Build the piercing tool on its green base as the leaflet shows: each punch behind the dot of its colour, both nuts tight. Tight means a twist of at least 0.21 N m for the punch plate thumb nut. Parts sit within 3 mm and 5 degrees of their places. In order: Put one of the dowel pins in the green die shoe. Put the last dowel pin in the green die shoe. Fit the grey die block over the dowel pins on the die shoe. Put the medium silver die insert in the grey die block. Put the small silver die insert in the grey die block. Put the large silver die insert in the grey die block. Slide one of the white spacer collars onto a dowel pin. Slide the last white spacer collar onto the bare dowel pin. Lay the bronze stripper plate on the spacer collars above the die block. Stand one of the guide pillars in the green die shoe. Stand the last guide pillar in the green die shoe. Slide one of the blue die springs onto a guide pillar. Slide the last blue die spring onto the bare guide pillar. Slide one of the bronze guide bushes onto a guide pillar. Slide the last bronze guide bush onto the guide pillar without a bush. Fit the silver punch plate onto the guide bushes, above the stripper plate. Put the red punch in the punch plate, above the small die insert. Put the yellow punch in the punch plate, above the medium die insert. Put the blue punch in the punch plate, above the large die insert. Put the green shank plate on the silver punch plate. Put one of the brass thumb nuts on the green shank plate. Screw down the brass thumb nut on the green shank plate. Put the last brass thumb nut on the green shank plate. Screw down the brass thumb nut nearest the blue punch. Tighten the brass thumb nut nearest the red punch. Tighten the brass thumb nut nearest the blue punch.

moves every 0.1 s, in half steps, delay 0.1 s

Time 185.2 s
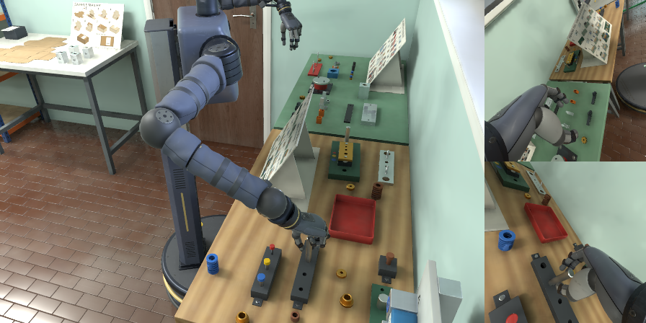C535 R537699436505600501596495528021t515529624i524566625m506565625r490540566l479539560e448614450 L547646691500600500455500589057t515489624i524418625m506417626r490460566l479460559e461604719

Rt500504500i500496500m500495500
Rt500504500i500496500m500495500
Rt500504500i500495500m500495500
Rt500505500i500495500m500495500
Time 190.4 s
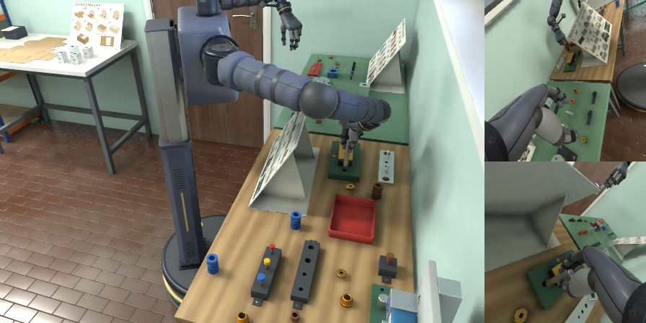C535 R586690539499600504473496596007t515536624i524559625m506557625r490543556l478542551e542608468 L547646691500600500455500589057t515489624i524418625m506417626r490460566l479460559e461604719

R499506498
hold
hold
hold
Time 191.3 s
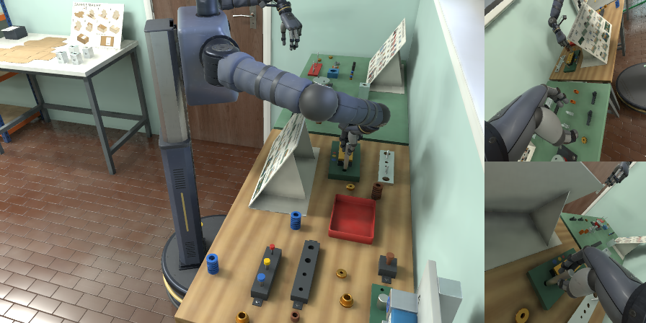C535 R586691539499600504473496596007t515536624i524559625m506557625r490543556l478542551e542610469 L547646691500600500455500589057t515489624i524418625m506417626r490460566l479460559e461604719

R496510499
R496510499
R498508501
R500506500
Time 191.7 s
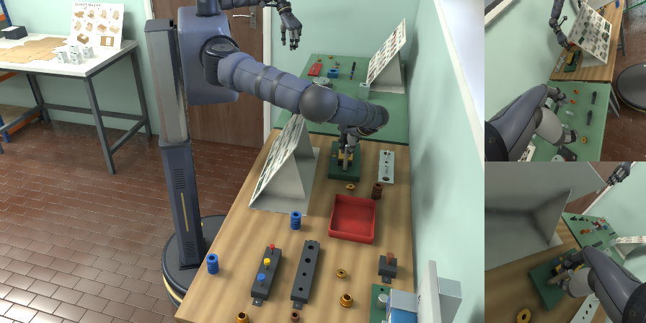C535 R585693539499600504473496596007t515536624i524559625m506557626r490543556l478542551e542611469 L547646691500600500455500589057t515489624i524418625m506417626r490460566l479460559e461604719

R500506500
R500504500
hold
hold
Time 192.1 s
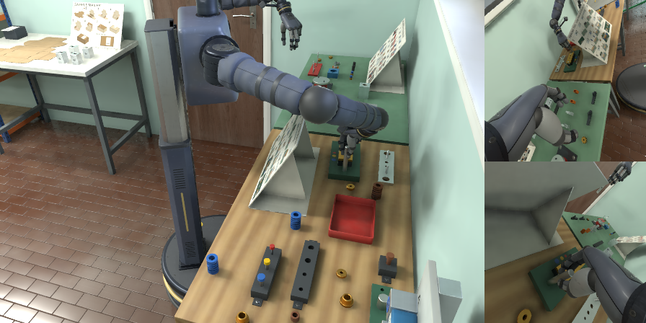C535 R585695539499600504473496596007t515536624i524559625m506557625r490543556l478542551e543612469 L547646691500600500455500589057t515489624i524418625m506417626r490460566l479460559e461604719

R498504501500498500500
R498512501499498498500
R500514500
R500514500t500512496i499494498m500493497
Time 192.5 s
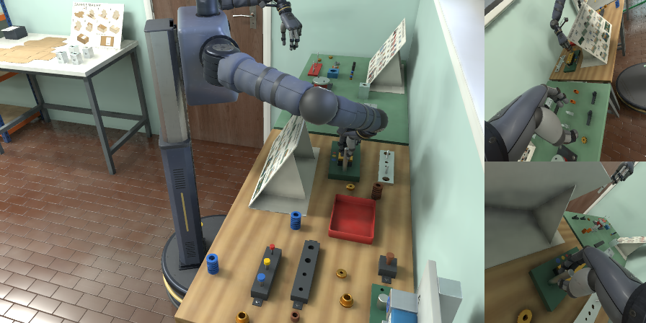C535 R585697539500600504472496596007t515536624i524559625m506557625r490543556l478542551e543613469 L547646691500600500455500589057t515489624i524418625m506417626r490460566l479460559e461604719

R500508500t500504499i500498499m500498499e506498506
Rt500499500i500501500m500501500
Rt500498500i500502500m500502500
Rt500497500i500503500m500503500
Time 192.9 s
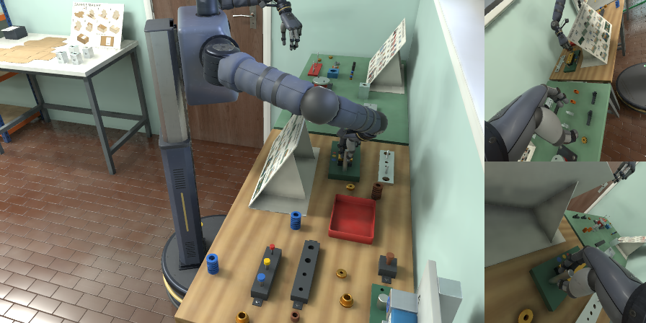C535 R585698539500600504472496596009t515535624i524559625m506558626r490543556l478542551e543613470 L547646691500600500455500589057t515489624i524418625m506417626r490460566l479460559e461604719

Rt500496500i500504500m500504500
Rt500493500i500507500m500507500r500498503l500499504
Rt500495500i500504501r500496505l500499503
Rr500499505l501498506
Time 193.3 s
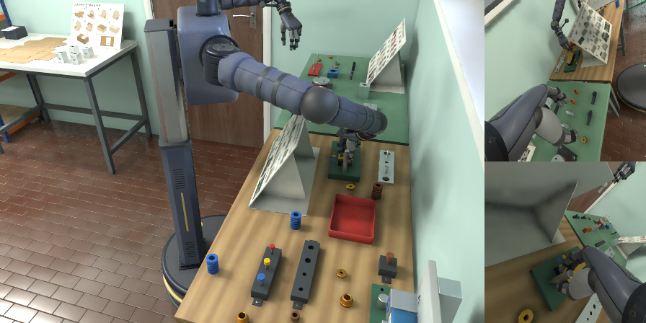C535 R585698539500600504472496596021t515529625i524565625m506565626r490542557l478541553e543613470 L547646691500600500455500589057t515489624i524418625m506417626r490460566l479460559e461604719

Rm501501500r500499503l500499503
Rr500500502l500500503
Rr500500502l500500502
Rr500500502
Rr500500502
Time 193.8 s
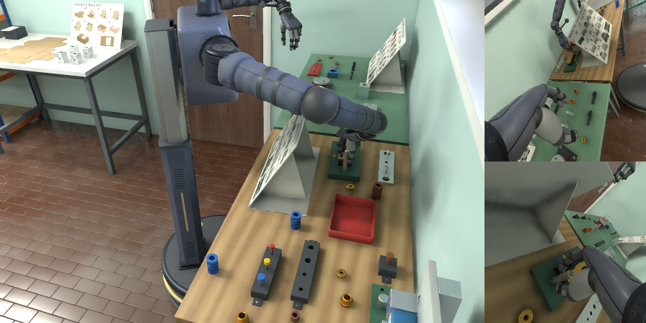C535 R585698539500600504472496596024t515527624i524566626m507567626r490541563l478540558e543613470 L547646691500600500455500589057t515489624i524418625m506417626r490460566l479460559e461604719

Rr500500502l501500501
R500496500r500500502
R500480500r500500502l501500501
R499458498t500497500i500503500m500503500
R500438487500504500500t500490500i500511500m500510500l500499501
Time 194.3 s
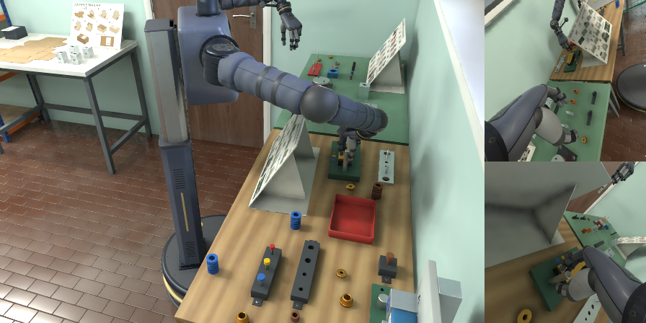C535 R585695539500600504472496596024t515527624i524566626m507567626r490540566l479540559e543612470 L547646691500600500455500589057t515489624i524418625m506417626r490460566l479460559e461604719

R499428471500508500500
R497452440500516500500e456472456
R494484411499526503500
R490500400499532503500
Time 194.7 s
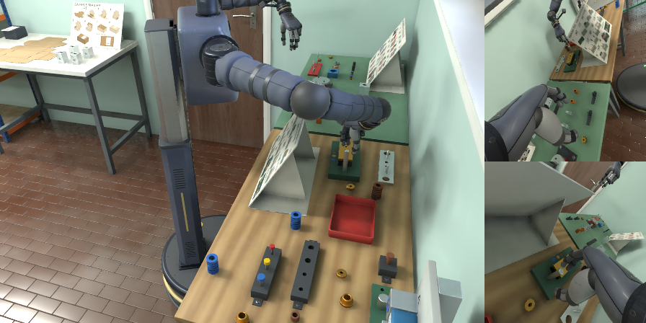C535 R585683530501600504482497598044t515518624i524577626m507576626r490540566l479539560e536606463 L547646691500600500455500589057t515489624i524418625m506417626r490460566l479460559e461604719

R484504400498532501500i500500499
R475506403498534501500
R468506408498534501500
R461506414498534501500
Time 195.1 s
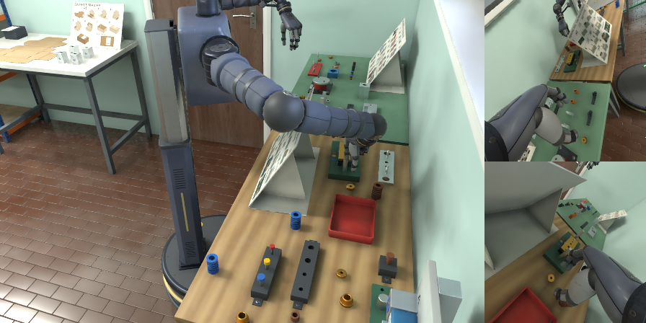C535 R580684508501600503507497600045t515517624i524577625m507577626r490540566l479539560e519606451 L547646691500600500455500589057t515489624i524418625m506417626r490460566l479460559e461604719

R454506418498534501500
R445508423498534501500
R436506428500534500500
R428506435500534500500
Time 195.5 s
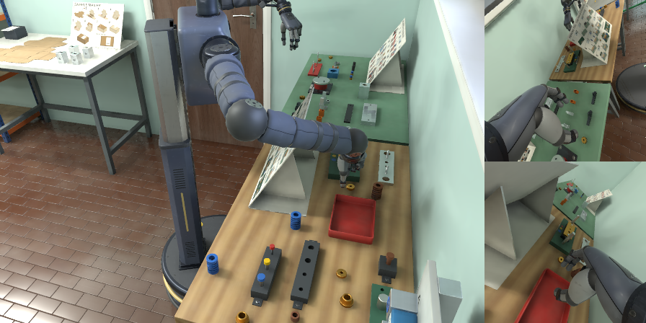C535 R569686490501600501533498594045t515517624i524577625m507577626r490540566l479539560e498607444 L547646691500600500455500589057t515489624i524418625m506417626r490460566l479460559e461604719

R420506442499534503500e381508497
R412506451499532503500e380508506
R410506458498532501500e381504516
R410510462499530503500e387494522
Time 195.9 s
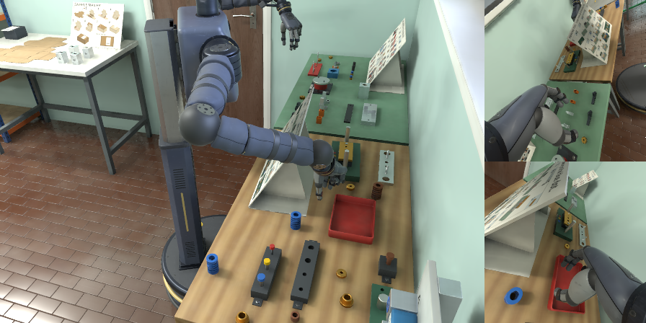C535 R551687478501600501556499583045t515517624i524577625m507577626r490540566l479539560e472608443 L547646691500600500455500589057t515489624i524418625m506417626r490460566l479460559e461604719

R416520469501526502500
R444542485500518500500
R472562499
R486554509
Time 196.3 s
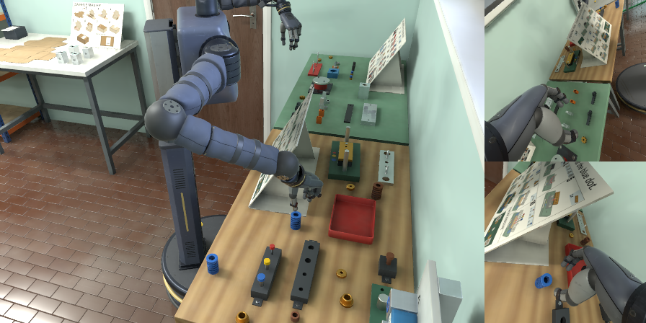C535 R536694473501600500569499572045t515517624i524577625m507577626r490540566l479539560e453607447 L547646691500600500455500589057t515489624i524418625m506417626r490460566l479460559e462605719

R490532514
R493514511
R496504506
hold
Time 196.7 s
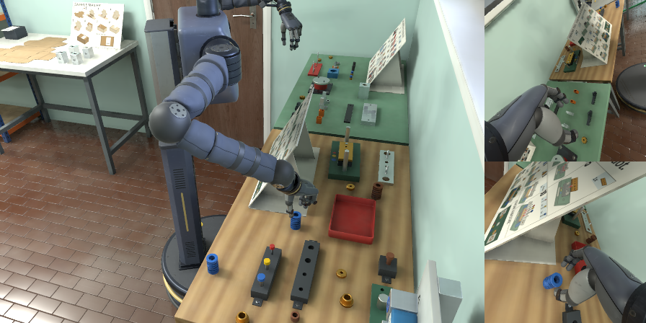C535 R534700475500600500569500572045t515517624i524577625m507577626r490540566l479539560e455608447 L547646691500600500455500589057t515489624i524418625m506417626r490460566l479460559e461605719

R500500500
hold
hold
hold
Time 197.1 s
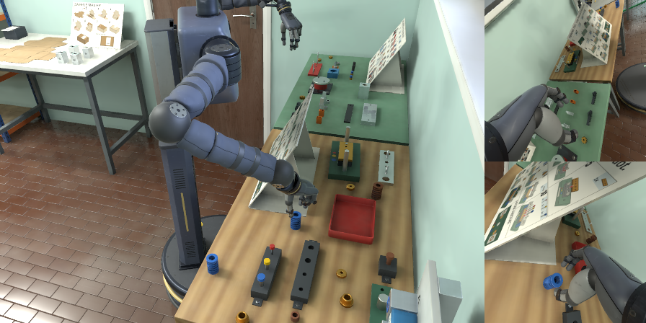C535 R534701475500600500569500572045t515517624i524577625m507577626r490540566l479539560e455608447 L547646691500600500455500589057t515489624i524418625m506417626r490460566l479460559e461605719

R496516499
R496534499499502503500
R497536499
R500528500500500500500
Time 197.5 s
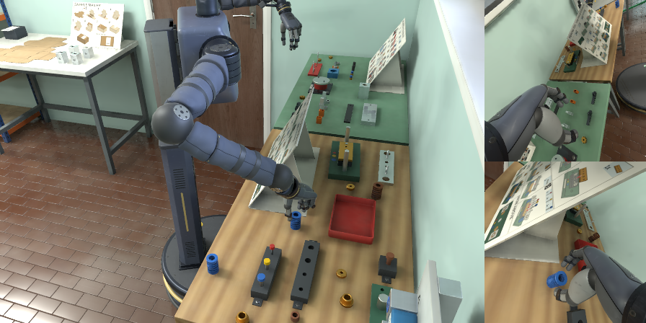C535 R533705475499600500570501572045t515517624i524577625m507577626r490540566l479539560e456609446 L547646691500600500455500589057t515489624i524418625m506417626r490460566l479460559e461605719

R500516500
hold
hold
Rt500505500i500496500m500495499
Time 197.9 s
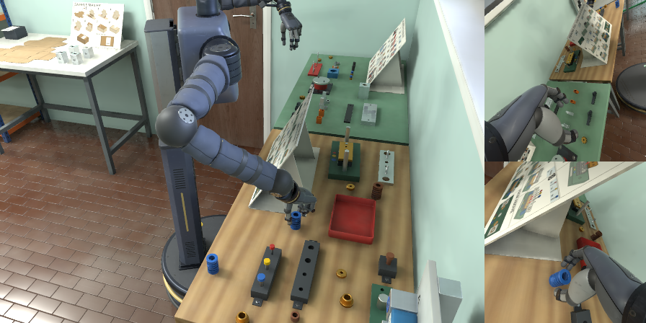C535 R533708475499600500570500572045t515517624i524577625m507577626r490540566l479539560e458610446 L547646691500600500455500589057t515489624i524418625m506417626r490460566l479460559e461605719

Rm500494499
Rt500505500i500496500
Rt500505500i500496500m500495500
Rt500504500i500496500m500496500
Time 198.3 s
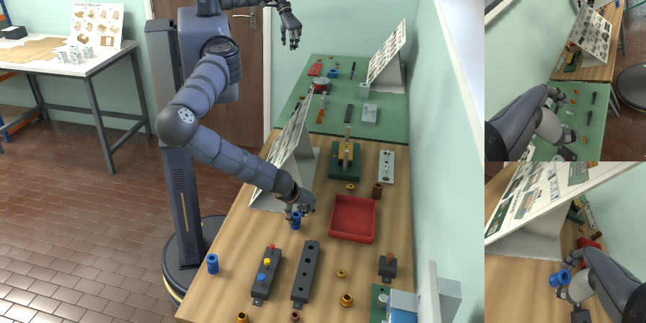C535 R533708475499600500570500572035t515522625i524573625m507571625r490540566l479539560e458610446 L547646691500600500455500589057t515489624i524418625m506417626r490460566l479460559e461605719

Rt500504500i500496500m500496500
Rt500505500i500496500m500495500
Rt500500499i500496500m500501500
Ri500496500m500501500
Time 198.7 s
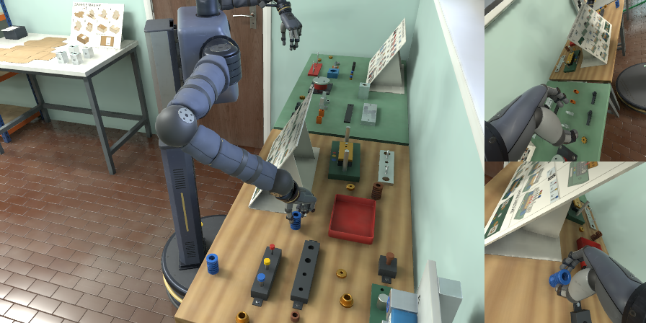C535 R533708475500600500570500572027t515525625i524568625m507568626r490540566l479539560e458610446 L547646691500600500455500589057t515489624i524418625m506417626r490460566l479460559e461605719

Ri500498501
Rt501508499i499499500m500496499r500500499l500500499
Rt501513498i499497499m499494498r500500497l501500497
Rt501509499i499499499m500496499
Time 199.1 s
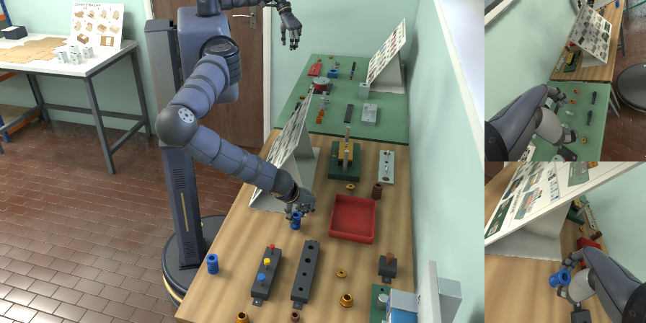C535 R533708475499600500570501572026t515526624i524567626m507568625r490540566l478539559e458610446 L547646691500600500455500589057t515489624i524418625m506417626r490460566l479460559e461605719

Ri499497499m500495499r500500497l501501497
Rt500509498i499496498r500500497l501501497
Rt500510498i500495498m500494498
Ri500495499r500500497l500500498
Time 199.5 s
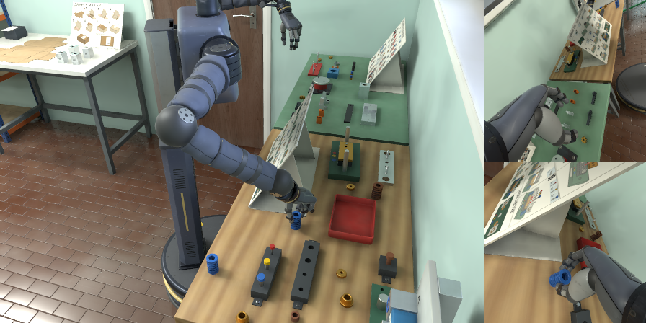C535 R533708475500600500570501572026t515527624i523567625m507568625r490540562l479540555e458610446 L547646691500600500455500589057t515489624i524418625m506417626r490460566l479460559e461605719

R500498500r500500497l500500498
R500482500l500500498
R500466500t500511497m499494498r500501497l500501498
R500462500
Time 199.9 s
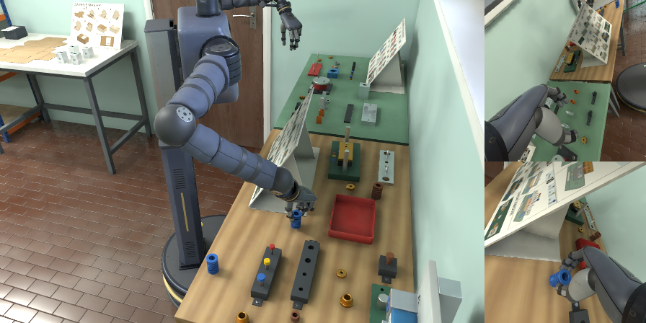C535 R533705475500600500569500572025t515527624i524566625m507567625r490540559l479540553e458610446 L547646691500600500455500589057t515489624i524418625m506417626r490460566l479460559e461605719

R500468500t501512497m499493498l500501499
R500482500t501513497i499494499r500501499l500501499
R500494500i499494498m500492497
Rt501514497r499502499
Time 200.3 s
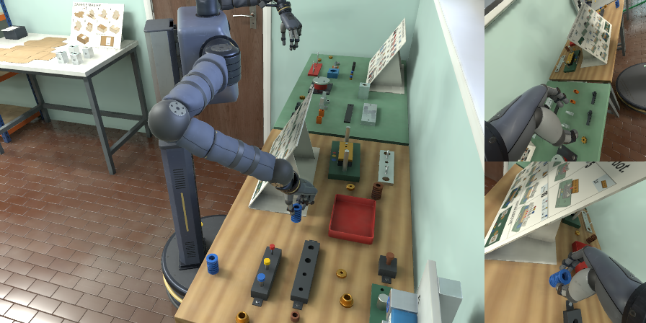C535 R533700475500600500570501572025t515527624i524566625m506567625r490541557l478541551e455607447 L547646691500600500455500589057t515489624i524418625m506417626r490460566l479460559e461605719

hold
R501496497
R507482489
R519466481
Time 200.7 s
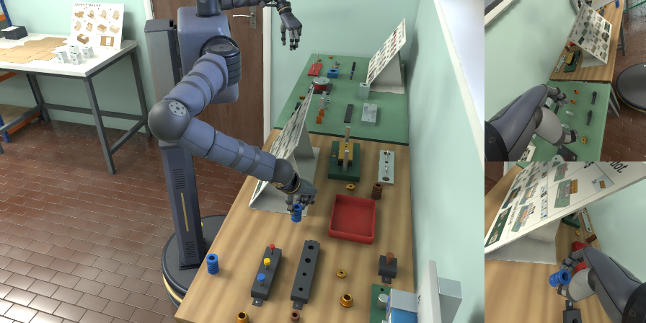C535 R534699475499600500569501572025t515527624i524566625m506567625r490543556l478542551e454607447 L547646691500600500455500589057t515489624i524418625m506417626r490460566l479460559e461605719

R537454492500496500500
R558452509500490500500
R581464522500484500500e572508481
R598478529500482500500e601514480
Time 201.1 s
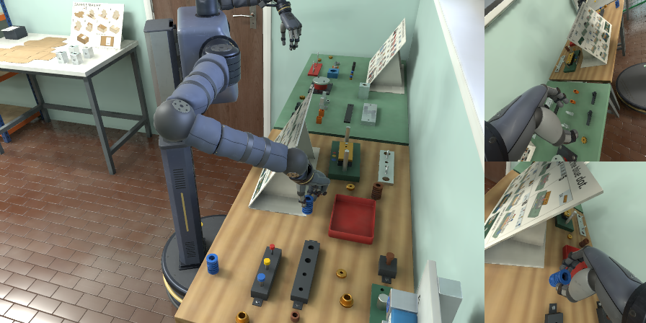C535 R544690474500600500566500575025t515527624i524566625m506567625r490543556l478542551e458606445 L547646691500600500455500589057t515489624i524418625m506417626r490460566l479460559e461605719

R604484533500482500500
R603486538500480500500
R598484543500480500500
R597482550499480498500
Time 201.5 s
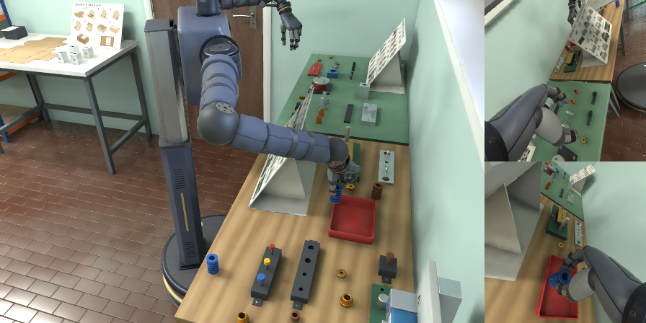C535 R566687482499600500554501584025t515527624i524566625m506567625r490543556l478542551e482608442 L547646691500600500455500589057t515489624i524418625m506417626r490460566l479460559e461604719

R592482556499478498500
R588482562500476500500
R580482571500476500500
R574480579499474498500e600492541
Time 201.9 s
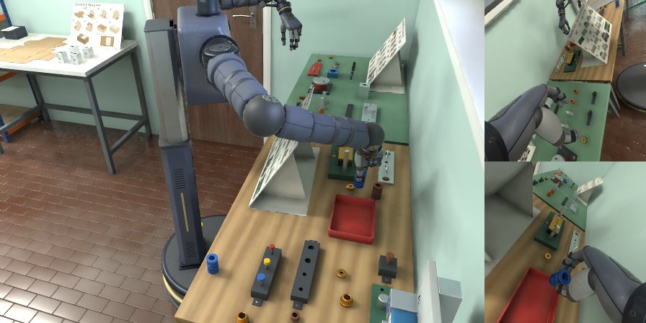C535 R586683495499600500538501592025t515527624i524566625m506567625r490543556l478542551e508606446 L547646691500600500455500589057t515489624i524418625m506417626r490460566l479460559e461604719

R562480587499474498500e592490550
R553478592499474498500e587490554
R541480598500474500500e577492555
R531480601500476500500e571496557
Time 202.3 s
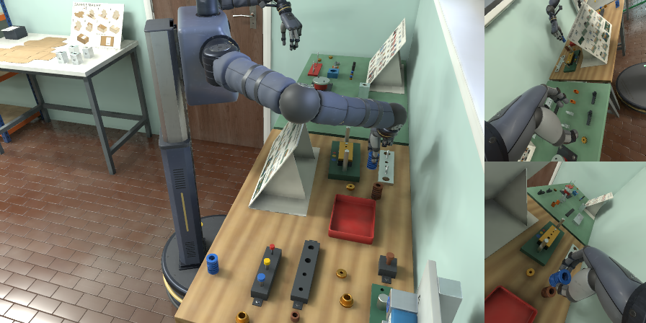C535 R600679514499600499519501598025t515527624i524566625m506567625r490543556l478542551e529604457 L547646691500600500455500589057t515489624i524418625m506417626r490460566l479460559e461604719

R522482604499476498500e560494556
R513482605499476498500e557492559
R503482606500476500500e551494559
R494482609502478499500e547496558
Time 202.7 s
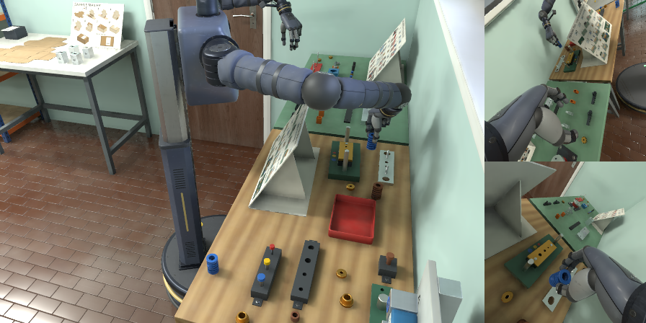C535 R604675535500600499503501600024t515527624i524566625m506567625r490543556l478542551e544603470 L547646691500600500455500589057t515489624i524418625m506417626r490460566l479460559e461604719

R487482607502480499500e540492556
R480484606500480500500e539492561
R473486604500480500500e535490562
R470488602502482499500
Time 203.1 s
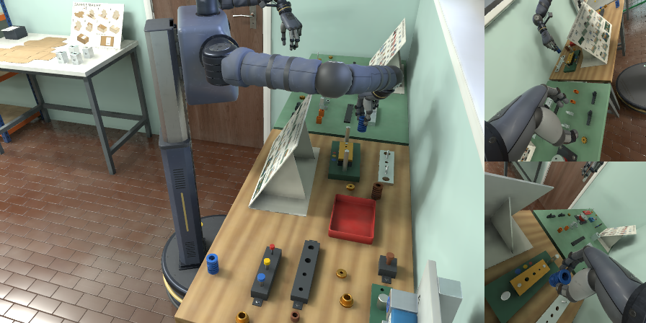C535 R600671561500600499484501599024t515527624i524566625m506567625r490543556l478542551e553601483 L547646691500600500455500589057t515489624i524418625m506417626r490460566l479460559e461604719

R473506591500484500500
R476528575500486500500
R487538542
R496536514e507516515
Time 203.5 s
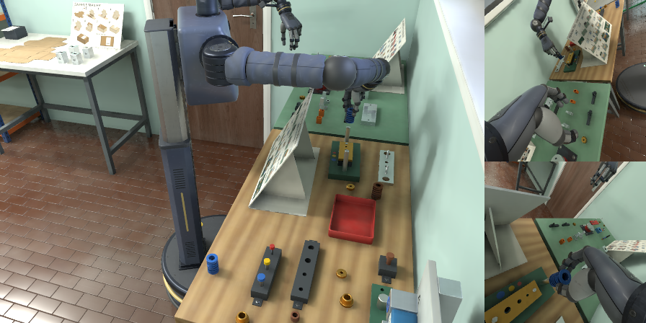C535 R595674579500600499474501596024t515527624i524566625m506567625r490543556l478542551e559603497 L547646691500600500455500589057t515489624i524418625m506417626r490460566l479460559e461604719

R498522501
R499508498
hold
hold
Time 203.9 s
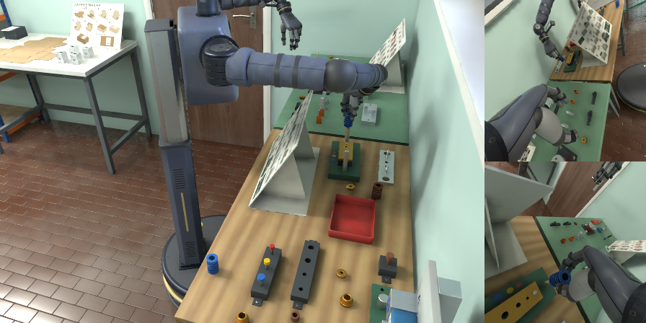C535 R595679580500600499473501596024t515527624i524566625m506567625r490543556l478542551e560605499 L547646691500600500455500589057t515489624i524418625m506417626r490460566l479460559e461604719

hold
R500500500497498497500
R500504500
R500506500497498499500
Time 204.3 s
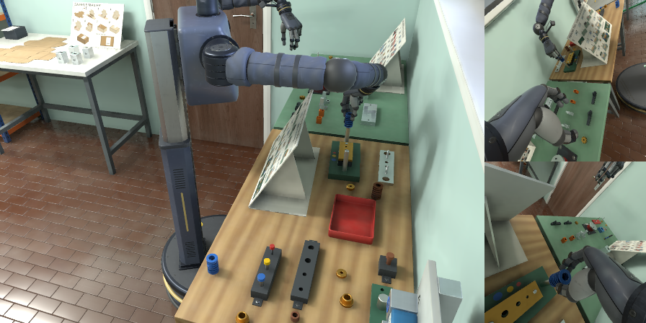C535 R595679580501600498473502596024t515527624i524566625m506567625r490543556l478542551e560605499 L547646691500600500455500589057t515489624i524418625m506417626r490460566l479460559e461604719

R500506500
R500506500
R500508500
R498506501
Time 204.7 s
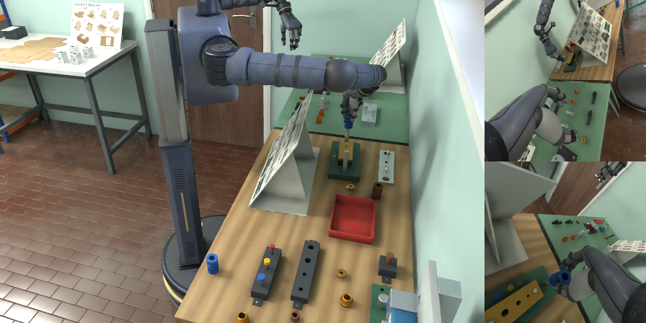C535 R595681580501600497472503596024t515527624i524566625m506567625r490543556l478542551e561606500 L547646691500600500455500589057t515489624i524418625m506417626r490460566l479460559e461604719

R498506501
hold
hold
hold
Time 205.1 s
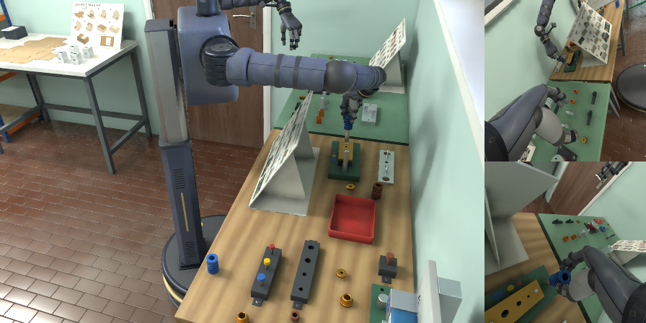C535 R595682581501600497472503596024t515527624i524566625m506567625r490543556l478542551e561607500 L547646691500600500455500589057t515489624i524418625m506417626r490460566l479460559e461604719

R500514500
R500532500
R500548500
R500556500e502526514
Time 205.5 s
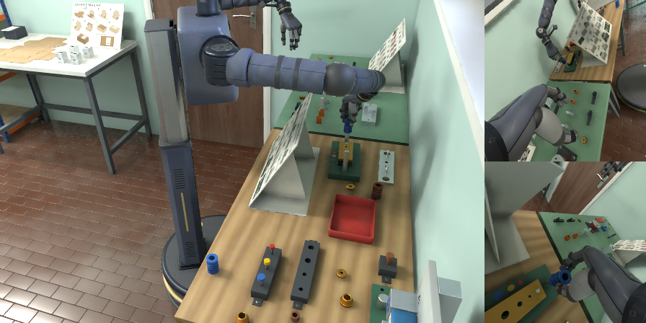C535 R595687581501600497472503596024t515527624i524566625m506567625r490543556l478542551e561609501 L547646691500600500455500589057t515489624i524418625m506417626r490460566l479460559e461604719

R498558501
R500554500
R498542501
R500526500t500510497i499495499m500494498
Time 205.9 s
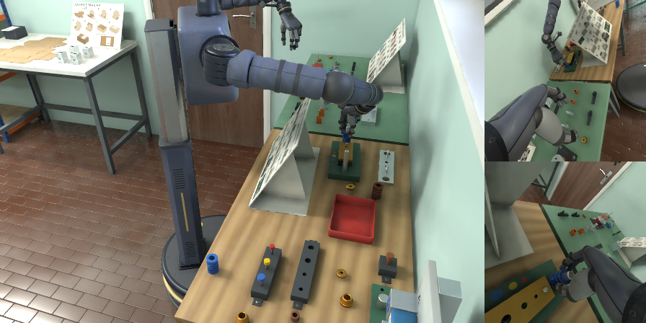C535 R595699581501600497472503596024t515527624i524566625m506567625r490543556l478542551e561616503 L547646691500600500455500589057t515489624i524418625m506417626r490460566l479460559e461604719

R500512500t500503499i500498499m500498499
Rt500499500i500501500m500501500
Rt500498500i500503500m500502500
Rt500497500i500504500m500503500
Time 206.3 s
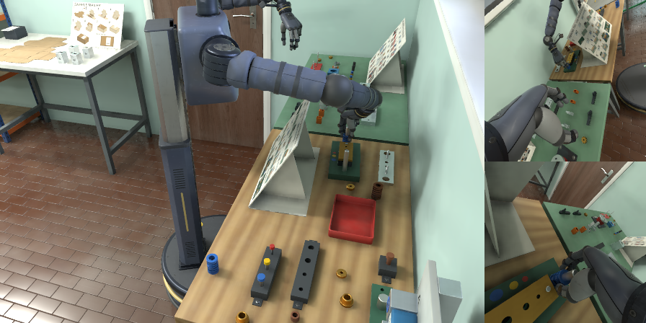C535 R595702581501600497472503596027t514525625i524567625m506568625r490543556l478542551e561619504 L547646691500600500455500589057t515489624i524418625m506417626r490460566l479460559e461604719

Rt500496500i500505500m500504500
Rt501495500m500504500r500498504l500499501
Rt501497500r500499503l501498505
Ri500501500r500498507l500499504
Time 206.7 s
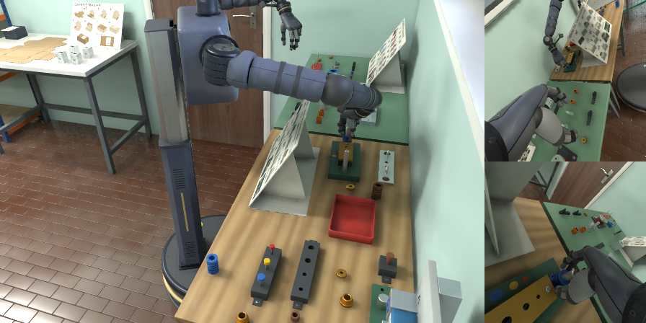C535 R595702581501600497472503596037t515521625i524572625m506572625r490542558l478541552e561619504 L547646691500600500455500589057t515489624i524418625m506417626r490460566l479460559e461604719

Rl500499503
Rr500500504l500500502
Rr500500502
Rr500500502l501500502
hold
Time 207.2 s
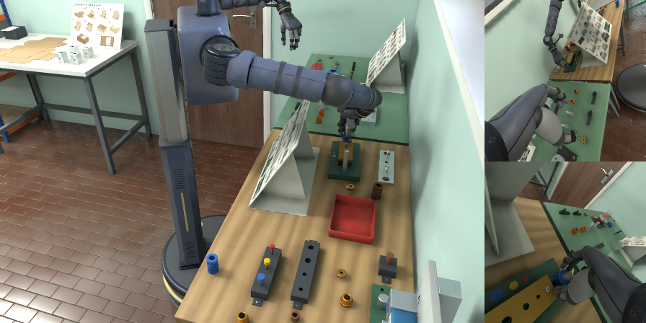C535 R595702581501600497472503596038t515520624i524573625m506573625r490541564l478540557e561619504 L547646691500600500455500589057t515489624i524418625m506417626r490460566l479460559e461604719

Rr500500502l500500502
R500496500l500500502
R500480500
R500458500
R500438500e503456489
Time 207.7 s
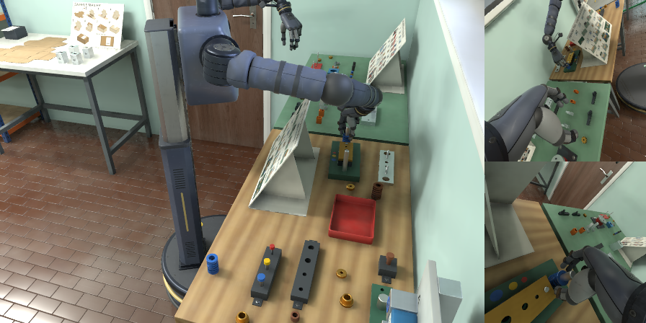C535 R595699581501600497472503596038t515520624i524573625m506573625r490541566l478539559e561618504 L547646691500600500455500589057t515489624i524418625m506417626r490460566l479460559e461604719

R499428498
R499438498
R500456500
R500478500
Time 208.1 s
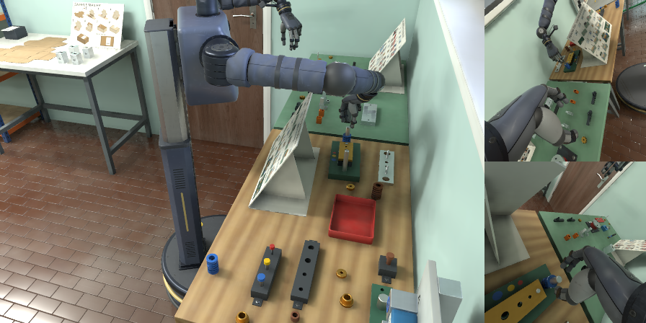C535 R595686581502600497472503596038t515520624i524573625m506573625r490541566l478539559e561609501 L547646691500600500455500589057t515489624i524418625m506417626r490460566l479460559e461604719

R500494500
hold
hold
B500500496
B500500486
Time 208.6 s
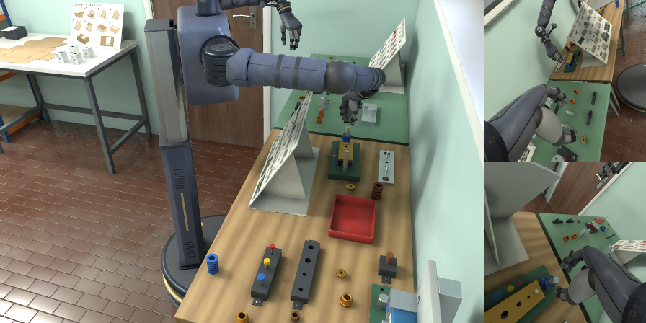C535 R595683581501600497472503596038t515520624i524573625m506573625r490541566l478539559e561607500 L547646691500600500455500589057t515489624i524418625m506417626r490460566l479460559e461604719

B500500470
R501500496 L502500495 B500500455
R502500493 B500500444
R501500493500502500500 L502498495 B500500436
